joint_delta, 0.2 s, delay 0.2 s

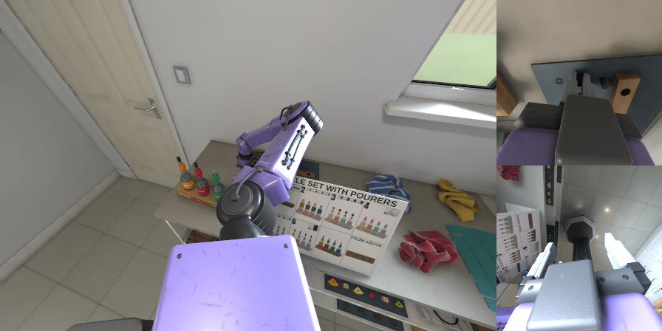R joints 143 19 59 83 104 110 -166, 483 -73 433, 0 0 -100, 0 -100 0, 94. L joints 112 47 -63 94 88 -55 26, 98 684 25, 0 0 -100, 61 79 0, 13. Torso joints 824. Base. Head 85 46. Camera 57 81 702, 6 69 -72, 100 -9 0

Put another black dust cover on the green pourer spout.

R500502500502500499501500 L541462440546503466504487 B500500500 E499500
